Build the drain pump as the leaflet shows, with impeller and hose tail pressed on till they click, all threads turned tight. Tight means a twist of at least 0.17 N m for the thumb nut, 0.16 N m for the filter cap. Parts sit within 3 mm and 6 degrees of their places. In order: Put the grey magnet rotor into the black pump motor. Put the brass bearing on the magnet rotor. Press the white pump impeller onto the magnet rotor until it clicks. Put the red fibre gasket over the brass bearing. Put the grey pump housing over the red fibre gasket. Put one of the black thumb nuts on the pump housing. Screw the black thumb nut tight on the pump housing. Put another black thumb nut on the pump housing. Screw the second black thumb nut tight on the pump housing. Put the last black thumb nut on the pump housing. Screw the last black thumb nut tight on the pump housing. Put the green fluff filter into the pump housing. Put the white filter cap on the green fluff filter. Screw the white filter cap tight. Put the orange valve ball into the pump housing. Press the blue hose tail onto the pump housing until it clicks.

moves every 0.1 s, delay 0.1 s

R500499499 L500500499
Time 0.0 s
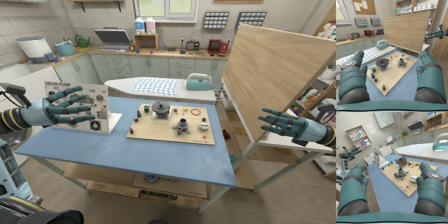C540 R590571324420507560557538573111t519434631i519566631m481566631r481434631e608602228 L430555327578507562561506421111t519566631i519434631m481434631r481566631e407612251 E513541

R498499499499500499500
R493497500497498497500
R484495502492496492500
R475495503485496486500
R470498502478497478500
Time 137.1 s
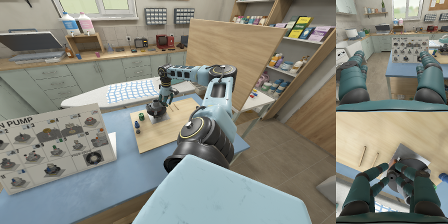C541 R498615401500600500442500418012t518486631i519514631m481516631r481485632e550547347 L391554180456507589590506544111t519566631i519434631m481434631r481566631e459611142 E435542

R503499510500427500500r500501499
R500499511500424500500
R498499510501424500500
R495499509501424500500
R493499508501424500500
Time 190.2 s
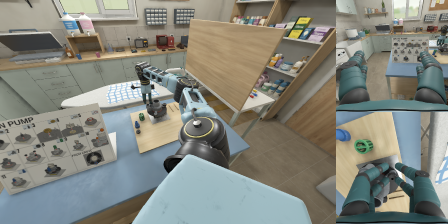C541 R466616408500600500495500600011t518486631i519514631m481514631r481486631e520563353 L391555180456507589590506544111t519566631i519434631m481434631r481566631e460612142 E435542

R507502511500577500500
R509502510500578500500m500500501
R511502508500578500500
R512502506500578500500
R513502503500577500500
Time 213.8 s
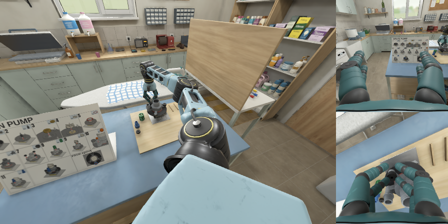C541 R470615412500600500600500507011t518486631i519514631m481516632r481487631e519563353 L391554180456507589590506544111t519566631i519434631m481434631r481566631e460611142 E435542

R490499493500424500500
R491499491500423500500
R494499490500424501500m500499500
R496499488500424501500
R498499487500424501500
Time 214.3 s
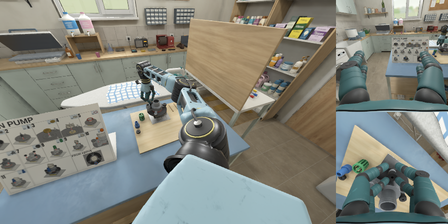C541 R467615410500600500542500591011t518486631i519514631m481514631r481486631e517563353 L391554180456507589590506544111t519566631i519434631m481434631r481566631e460611142 E435542

R500500487500428500500
R501503491500448500500
R501506495500475500500
R500505501499513500500
R500503507499544500500
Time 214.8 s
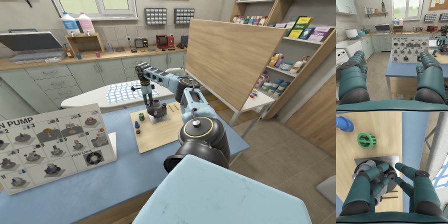C541 R466616407500600500469500595011t518486631i519514631m481514631r481486631e521563353 L391554180456507589590506544111t519566631i519434631m481434631r481566631e460612142 E435542

R501502510499565500500
R503502511500574500500
R506502511500577500500
R508502510500577500500
R511502508500577500500
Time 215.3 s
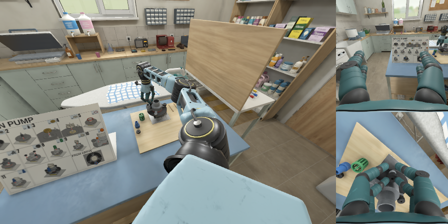C541 R467616411500600499555501583011t518486631i519514631m481514631r481486631e517564353 L391555180456507589590506544111t519566631i519434631m481434631r481566631e460612142 E435542

R512502506500578500500
R513502503500578500500
R513501501500574500500
R510499499500554499500m500501501
R505496498500527499500
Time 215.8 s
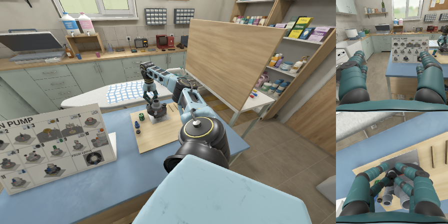C541 R471616413499600500600501493011t518486631i519514631m481513631r481485631e518564353 L391554180456507589590506544111t519566631i519434631m481434631r481566631e460612142 E435542

R499495499500489500500
R493496499500457500500m500501500
R490498498500436500500
R489499496501427500500
R490499493501424501500
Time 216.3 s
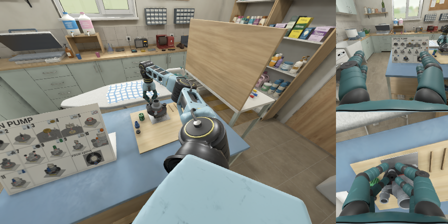C541 R470615412500600499596500527011t518486631i519514631m481515631r481486631e517563353 L391554180456507589590506544111t519566631i519434631m481434631r481566631e460611142 E435542

R492498491500424501500m500499500
R494499489500424501500
R496499488500424500500
R498499488500424500500
R500500488500428500500
